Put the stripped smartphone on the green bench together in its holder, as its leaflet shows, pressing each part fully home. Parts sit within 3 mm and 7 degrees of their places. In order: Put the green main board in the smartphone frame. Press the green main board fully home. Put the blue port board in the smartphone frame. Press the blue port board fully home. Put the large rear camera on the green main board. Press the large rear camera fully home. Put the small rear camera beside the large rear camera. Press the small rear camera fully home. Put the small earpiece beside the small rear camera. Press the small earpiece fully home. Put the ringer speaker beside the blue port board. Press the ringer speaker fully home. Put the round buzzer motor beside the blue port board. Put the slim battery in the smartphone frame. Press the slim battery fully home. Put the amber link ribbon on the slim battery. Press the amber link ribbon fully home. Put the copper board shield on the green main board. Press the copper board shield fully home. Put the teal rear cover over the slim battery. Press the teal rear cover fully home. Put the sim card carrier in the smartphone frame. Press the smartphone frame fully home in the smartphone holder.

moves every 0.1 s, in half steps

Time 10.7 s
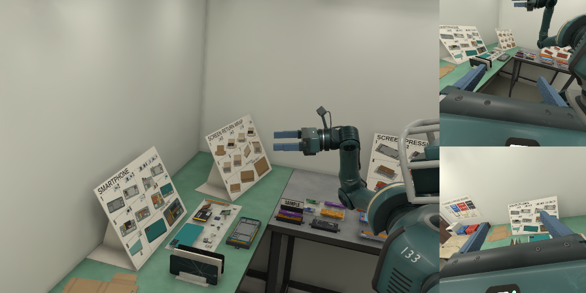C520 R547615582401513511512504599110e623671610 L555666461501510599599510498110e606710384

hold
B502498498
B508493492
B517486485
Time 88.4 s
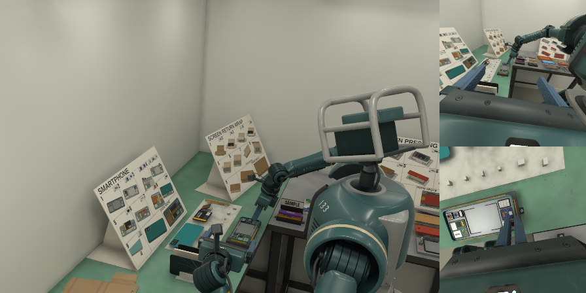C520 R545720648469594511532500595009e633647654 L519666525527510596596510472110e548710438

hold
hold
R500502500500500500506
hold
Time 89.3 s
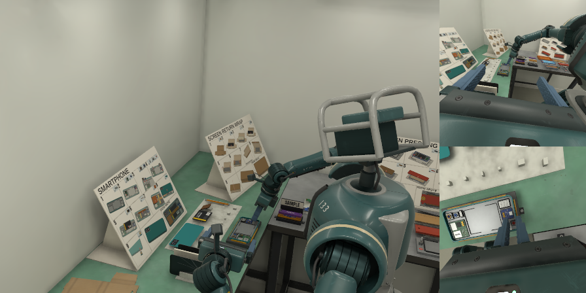C520 R545720648469594511532500595015e633647654 L519666525527510596596510472110e548710438

R500490500
hold
hold
R498500497489500502500
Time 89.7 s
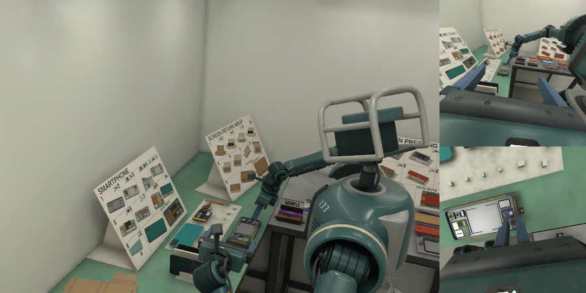C520 R545719648469595510532501595015e633647654 L519666525527510596596510472110e548710438

R496502493477500505500
R493502493474500507500
R493502493475500506500
R495500496483500503500
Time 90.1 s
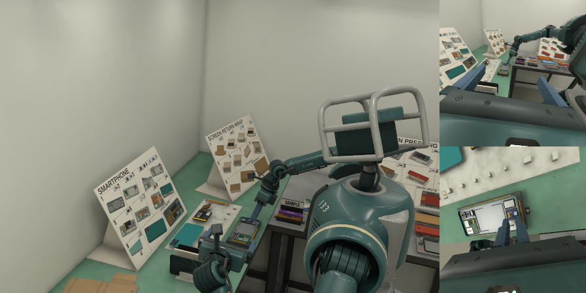C520 R544719647465593493532519593015e634647654 L519666525527510596596510472110e548710438

R499500498
hold
R500500500500500500486
hold
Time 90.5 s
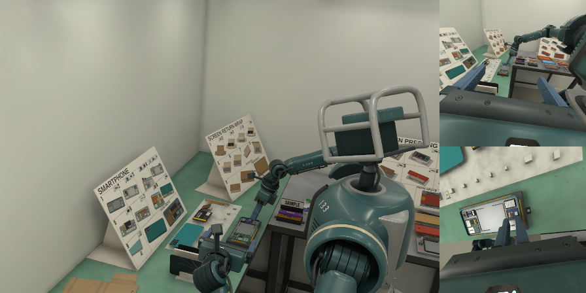C520 R543719646464593491532521593009e634647654 L519666525527510596596510472110e548710438

hold
hold
R500502500
R500506500
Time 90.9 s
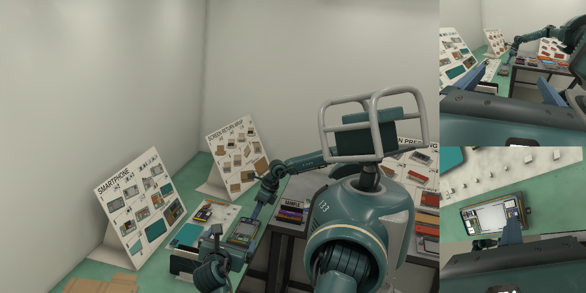C520 R543719646464593491532521593000e634647654 L519666525527510596596510472110e548710438

R500512500
R500514500
R499514498
hold
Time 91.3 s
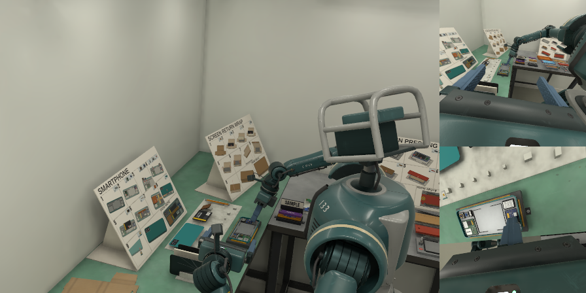C520 R543721646464593492532521593000e634647654 L519666525527510596596510472110e548710438

hold
hold
R497488499
R489470502502500499540
R463462508505500501540
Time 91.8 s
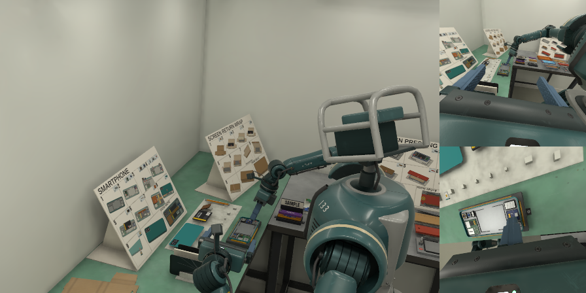C520 R542718647465593492532520593001e633647654 L519666525527510596596510472110e548710438

R435468512507500500540
R414480517511500498540e418508515
R408490518512500497540e407506510
R406494520512500500540e406506503
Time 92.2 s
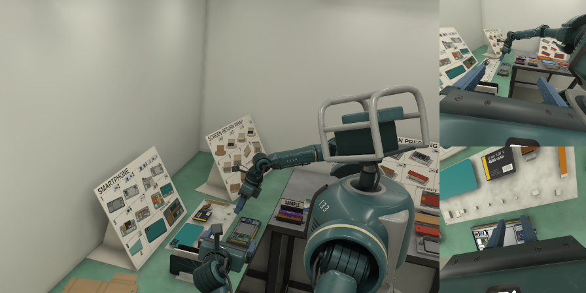C520 R526714650466594498532513594037e618649657 L519666525527510596596510472110e548710438

R406498520512500500540
R406502520512500500540
R408506518511500498500
R414512517511502498500
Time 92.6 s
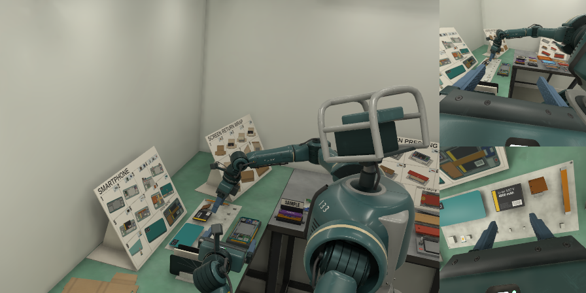C520 R505714654467594505532506595073e597651655 L519666525527510596596510472110e548710438

R427518514510502501500
R450526510507500500500
R471526506504500500500
R489520505503500501500
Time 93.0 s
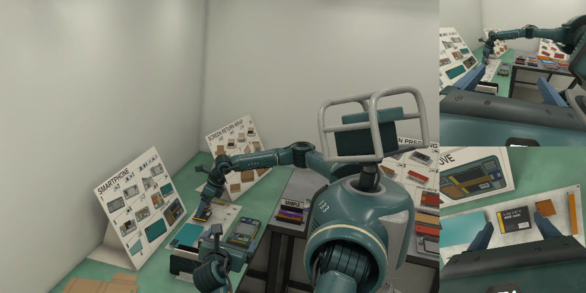C520 R493718657468594511533501595086e585653651 L519666525527510596596510472110e548710438

R497510502
hold
R500502500
hold
